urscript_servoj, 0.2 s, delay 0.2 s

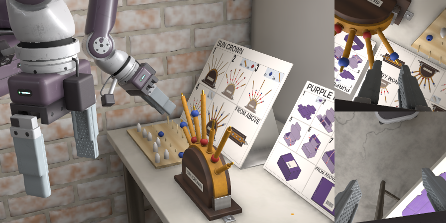R joints -17 20 19 126 0 16 17, 333 -104 1074, 0 0 -100, 0 100 0, 94. L joints 75 30 64 104 -31 -57 8, 230 451 950, 55 37 -75, -76 60 -25, 28. Torso joints 873. Base. Camera 653 -516 1317, -37 86 -34, 92 38 -5
servoj([-0.2964, 0.3436, 0.3234, 2.1998, 0.0041, 0.2758, 0.2924]) # right
rq_move(0) # right
servoj([1.3126, 0.5311, 1.1197, 1.8111, -0.5484, -0.9866, 0.1429]) # left
rq_move(179) # left
set_torso([0.873])
set_base([0.000, 0.000, 0.0000])

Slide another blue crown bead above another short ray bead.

servoj([-0.2962, 0.3439, 0.3235, 2.1997, 0.0015, 0.2756, 0.2947]) # right
servoj([1.4136, 0.7093, 1.0766, 1.5774, -0.3564, -0.8863, 0.1039]) # left
set_base([0.000, 0.000, -0.0001])
